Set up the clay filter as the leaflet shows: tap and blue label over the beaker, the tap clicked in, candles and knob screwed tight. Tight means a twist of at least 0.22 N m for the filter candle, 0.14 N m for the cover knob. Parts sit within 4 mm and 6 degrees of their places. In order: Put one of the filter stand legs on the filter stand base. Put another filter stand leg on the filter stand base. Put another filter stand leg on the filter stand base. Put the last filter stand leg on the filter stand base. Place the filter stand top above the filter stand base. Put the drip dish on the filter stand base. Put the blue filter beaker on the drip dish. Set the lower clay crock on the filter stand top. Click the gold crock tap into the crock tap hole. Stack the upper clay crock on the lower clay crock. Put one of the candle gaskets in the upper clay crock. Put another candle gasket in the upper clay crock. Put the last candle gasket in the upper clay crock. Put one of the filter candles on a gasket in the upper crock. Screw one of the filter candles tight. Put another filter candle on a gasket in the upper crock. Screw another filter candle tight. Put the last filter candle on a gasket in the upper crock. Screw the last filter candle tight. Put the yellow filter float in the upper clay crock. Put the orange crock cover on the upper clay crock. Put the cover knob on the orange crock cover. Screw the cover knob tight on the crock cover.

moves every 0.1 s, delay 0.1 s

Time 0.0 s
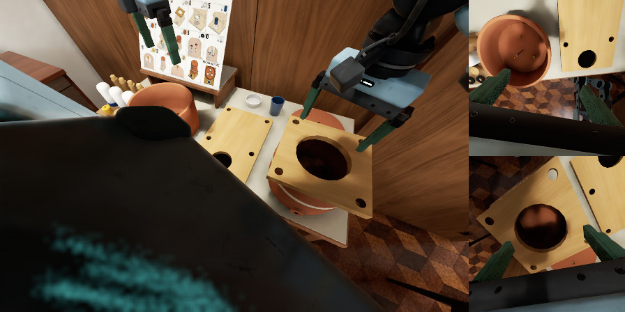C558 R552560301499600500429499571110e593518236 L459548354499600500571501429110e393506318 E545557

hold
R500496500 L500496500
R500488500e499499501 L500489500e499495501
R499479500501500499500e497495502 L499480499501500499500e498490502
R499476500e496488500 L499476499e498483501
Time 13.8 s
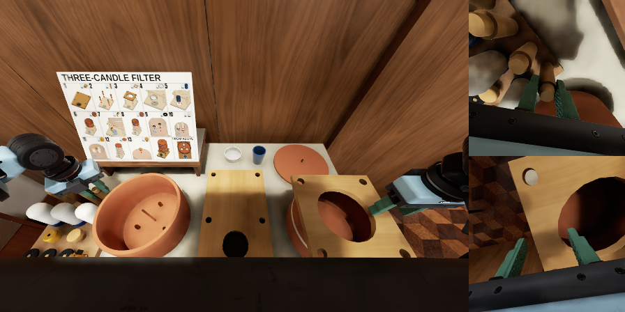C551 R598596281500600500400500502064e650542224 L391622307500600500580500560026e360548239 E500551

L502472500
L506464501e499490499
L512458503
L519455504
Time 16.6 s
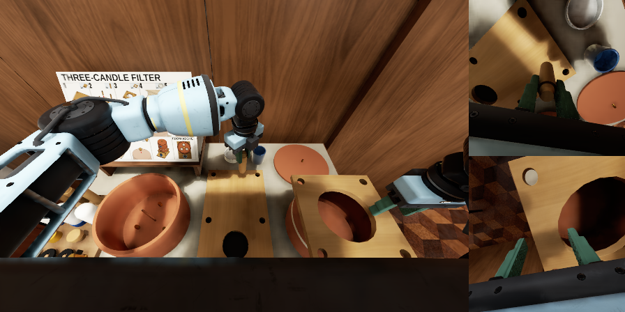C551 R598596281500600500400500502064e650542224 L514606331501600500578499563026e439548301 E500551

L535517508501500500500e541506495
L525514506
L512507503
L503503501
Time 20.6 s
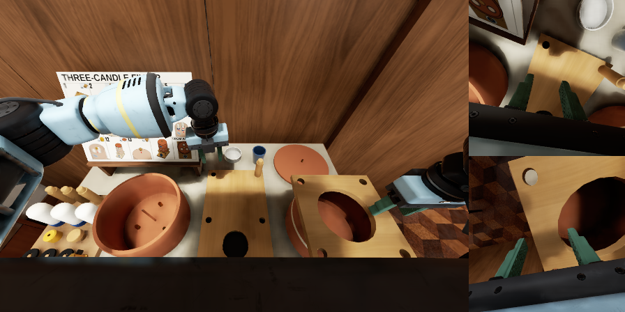C551 R598596281500600500400500502064e650542224 L480602326500600501600500508042e406545294 E500551

L448497490500519500500e456497475
L448498490500518501500e459498473
L449499490500518501500e461498471
L449500490500519501500e464498469
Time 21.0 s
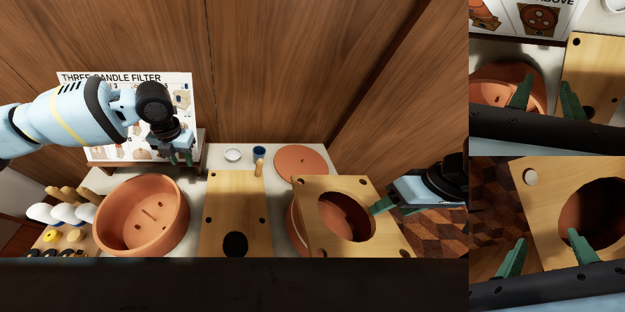C551 R598596281500600500400500502064e650542224 L459601323501600501598500482042e391545285 E500551

L448500490500519501500e466499466
L448500491500518500500e468499464
L449501491499518500500e472499464
L449500490500519501500e474499462
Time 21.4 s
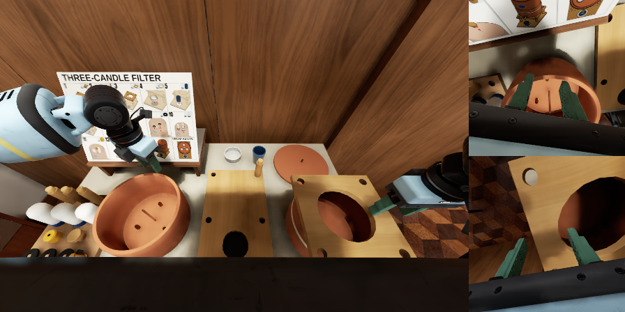C551 R598596281500600500400500502064e650542224 L436601318501600501589500455042e375544270 E500551

L449499490500519501500e477498462
L448501490500519501500e481499464
L448501491500519501500
L449503490500518500500
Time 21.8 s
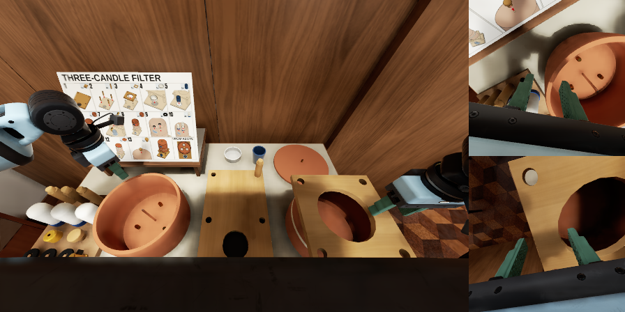C551 R598596281500600500400500502064e650542224 L410601313500600500570500429042e363544249 E500551

L449505490500518500500
L450509491500518501500
L454514492501517501500
L463517493500514501500
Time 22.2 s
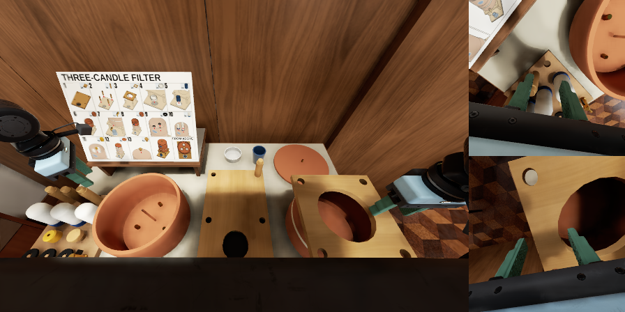C551 R598596281500600500400500502064e650542224 L391604309501600500551500414042e360544239 E500551

L475517495500509501500
L487513498500505500500
L495506500
hold
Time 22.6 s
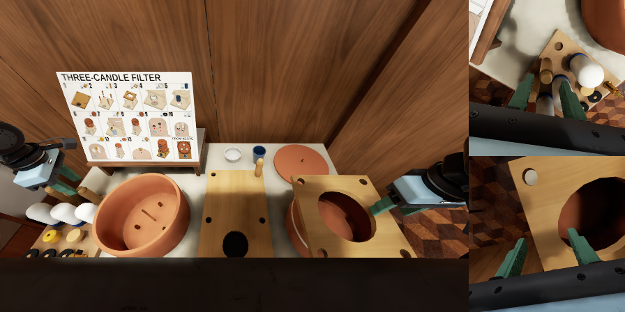C551 R598596281500600500400500502064e650542224 L379611307501600500537500407042e359545234 E500551

hold
hold
hold
L501507500
L501516500
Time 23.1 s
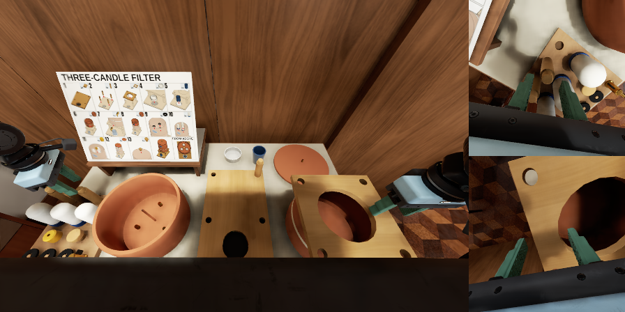C551 R598596281500600500400500502064e650542224 L379611307501600500537500407042e359545234 E500551

L501521500
L500522499
L500519499
L500514500
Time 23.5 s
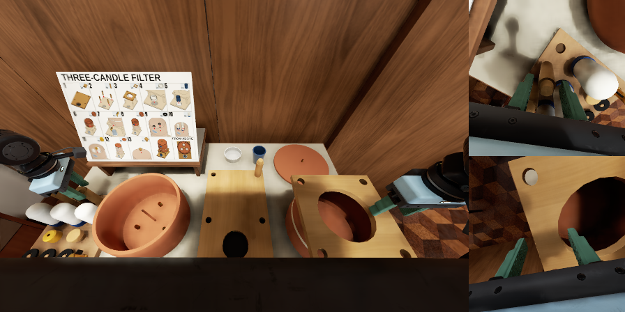C551 R598596281500600500400500502064e650542224 L379620307500600500537500407042e359546235 E500551

L500507500
hold
hold
L500499500500500500473
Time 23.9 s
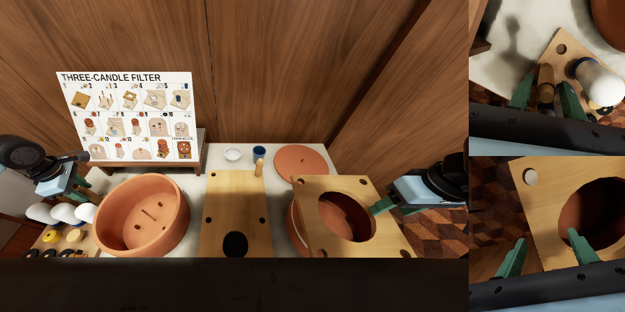C551 R598596281500600500400500502064e650542224 L379623307500600500537500407042e359547236 E500551

hold
hold
hold
L500499500
L500492500
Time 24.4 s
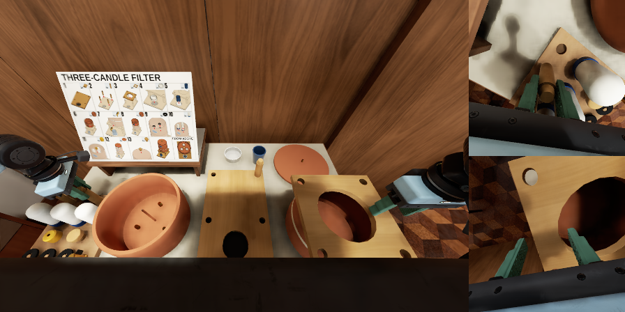C551 R598596281500600500400500502064e650542224 L379623307500600500537500407026e359547235 E500551

L500483501
L500472500
L500462500
L500454500
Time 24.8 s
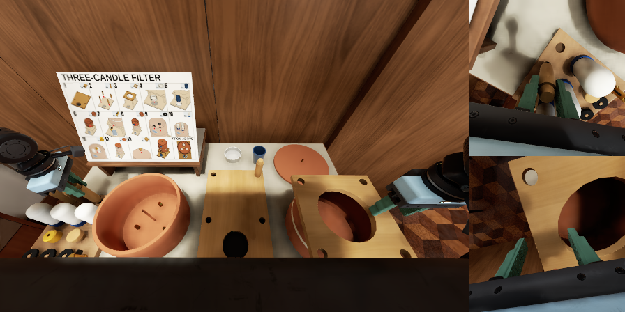C551 R598596281500600500400500502064e650542224 L379616307500600500537500407026e359546234 E500551

L502451499
L509454497500501500500
L519460496500502500500
L532468493500503500500e500494507
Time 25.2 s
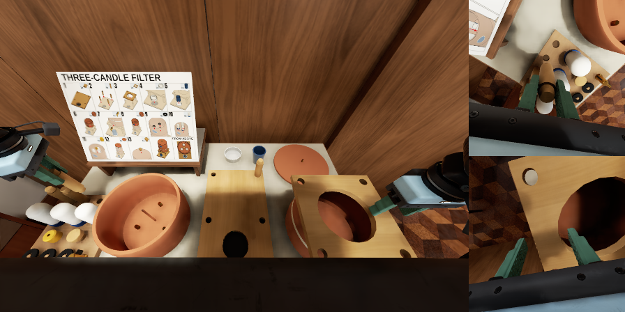C551 R598596281500600500400500502064e650542224 L381595306500600501537500407026e358543232 E500551

L542476492499504500500e501493511
L548483492499504500500
L550488492499504500500
L552493494500505499500
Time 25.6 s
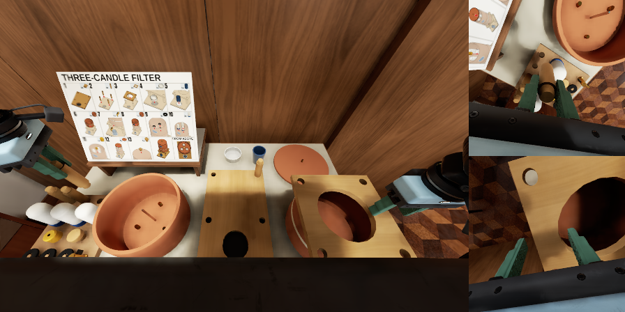C551 R598596281500600500400500502064e650542224 L398583303500600500532500405026e359540237 E500551

L553497496500505499500
L553499500500505499500e514493536
L554499504500505499500
L553500509500505499500
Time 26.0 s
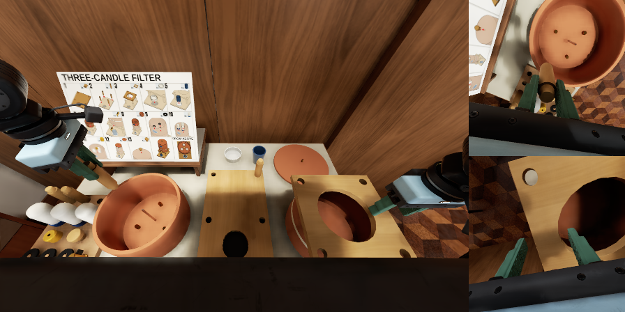C551 R598596282500600500400500502064e650542224 L424582302500600501524501403026e366538256 E500551

L552501513500505499500
L550500518500505500500
L548500522500505500500e536494543
L546501526500504499500
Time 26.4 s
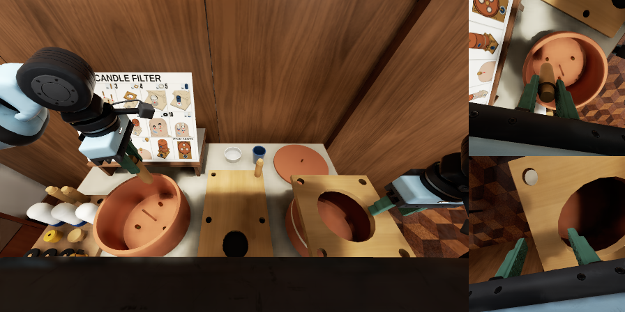C551 R598597282500600500400500502064e650542224 L444582307500600500517500401026e377538272 E500551

L544502529500504499500
L542506531501505499500
L540510533501505500500
L538513534501504500500
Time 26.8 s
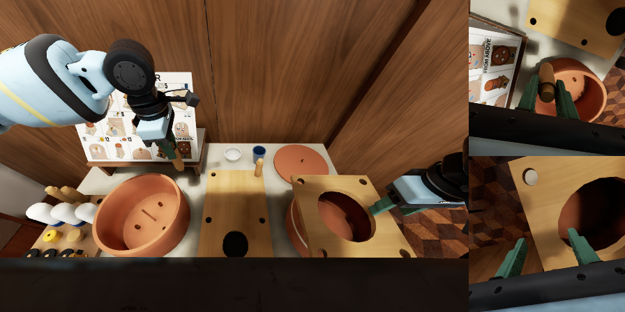C551 R598596281500600500400500502064e650542224 L466583321501600500509500400026e399537290 E500551

L535517533501504499500e539505520
L527525527501503499500
L518533520501502500500
L509542511
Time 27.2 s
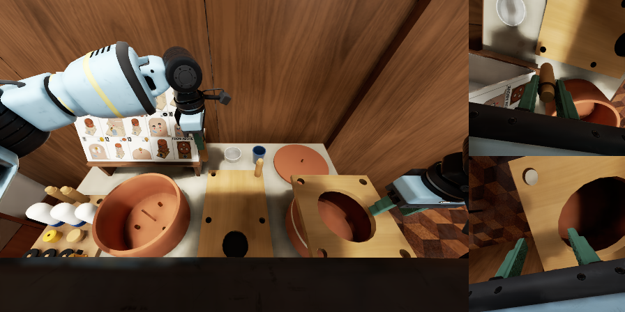C551 R598596281500600500400500502064e650542224 L479591333501600500504500400026e411539296 E500551

L503547504
L499542501e501519499
L499531500
L500516500
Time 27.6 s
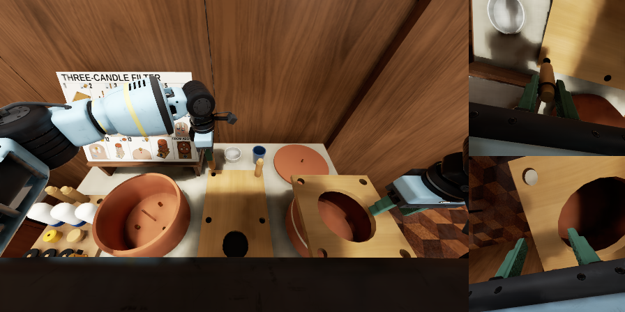C551 R598596281500600500400500502064e650542224 L482610336501600500503500400026e415549297 E500551

hold
hold
L499499500
hold
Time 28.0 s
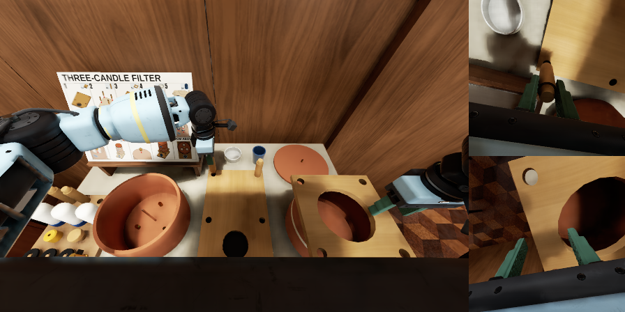C551 R598596281500600500400500502064e650542224 L482614336501600501503501400026e415551297 E500551

hold
L500504500
L500509500499501499500
L499513500
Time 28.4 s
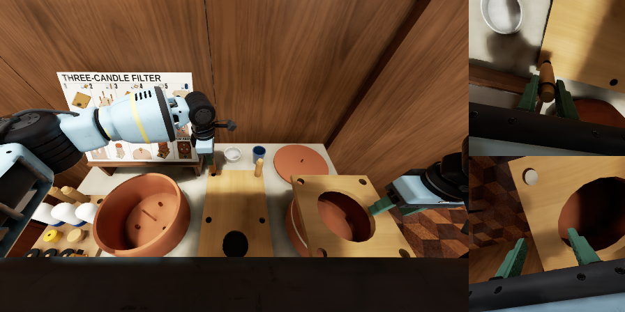C551 R598596281500600500400500502064e650542224 L482615336501600500503500400026e415551297 E500551

L499514500
L500514500
L500512500
L500509500
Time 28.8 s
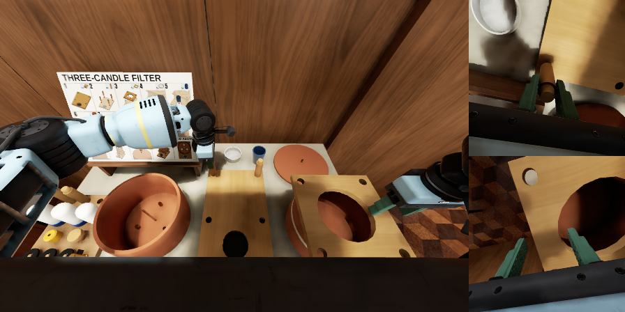C551 R598596281500600500400500502064e650542224 L482621336502600499502499400026e416555297 E500551

L500507500
L500504500
hold
hold
L500504500499500500516
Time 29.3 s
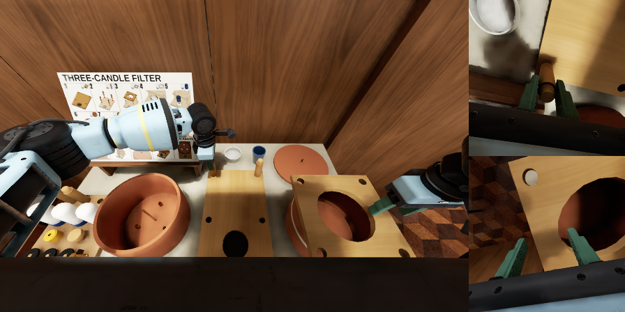C551 R598596282500600500400500502064e650542224 L482623336502600500503500400026e416556297 E500551

hold
hold
hold
L500497500
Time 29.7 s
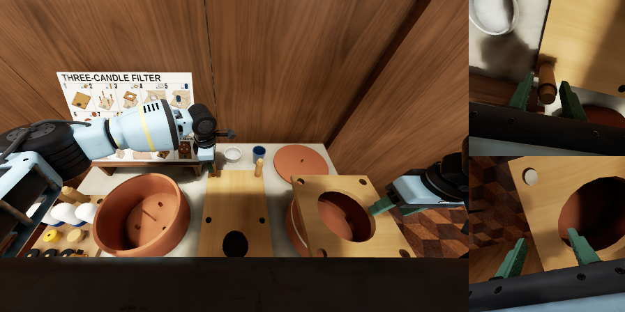C551 R598596281500600500400500502064e650542224 L482624336501600499503499400042e416557297 E500551

L500489500
L499480500
L495472498e492483500
L490468495e486481498
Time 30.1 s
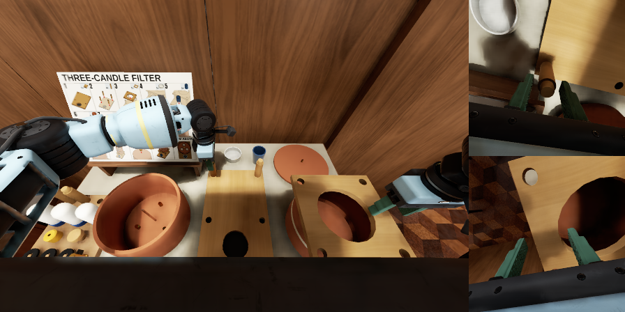C551 R598596281500600500400500502064e650542224 L482619336502600499503499400042e416555297 E500551

L479472491e477484493
L467480486500500500500
L458486483
L453491481
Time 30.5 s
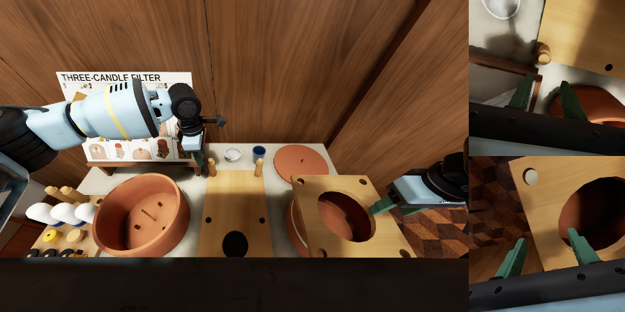C551 R598596281500600500400500502064e650542224 L472607332502600500503499400042e405547293 E500551

L452493481500501500500
L451495481e461494470
L451498482
L451499483500500501500
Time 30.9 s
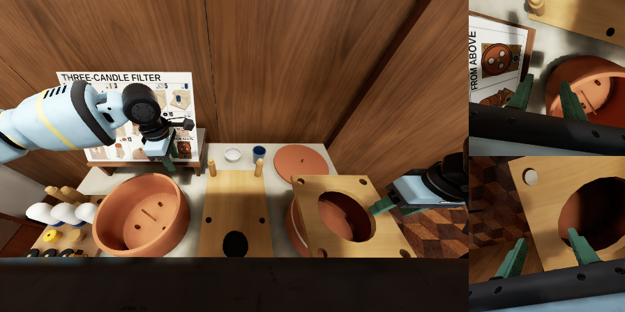C551 R598596281500600500400500502064e650542224 L451604324502600500502500400042e386545281 E500551

L450500484500501501500
L449500486
L449500487
L449501488
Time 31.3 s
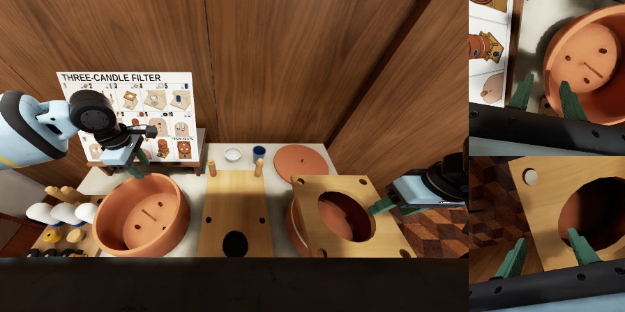C551 R598596281500600500400500502064e650542224 L429603317501600500501500400042e371545265 E500551

L449501490500501501500
L449502491
L448504492
L448506493
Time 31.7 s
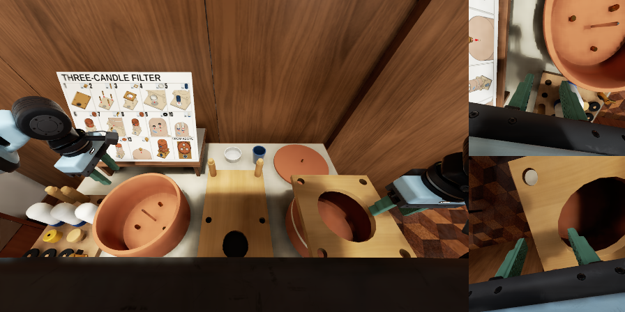C551 R598596281500600500400500502064e650542224 L403604311501600500500500400042e361545244 E500551

L448506494500500501500
L449507494500501501500
L450508495
L454509496
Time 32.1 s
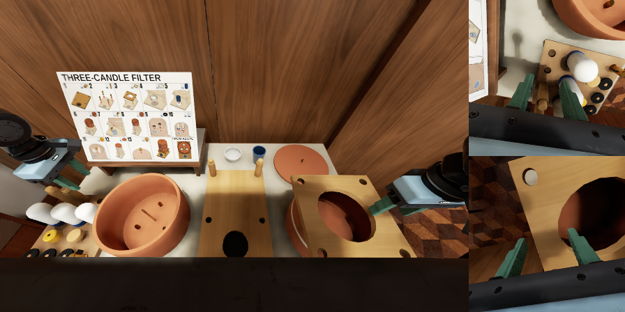C551 R598596281500600500400500502064e650542224 L383607309501600500499500400042e359545236 E500551

L465510497501500501500
L477510499
L488506499
hold
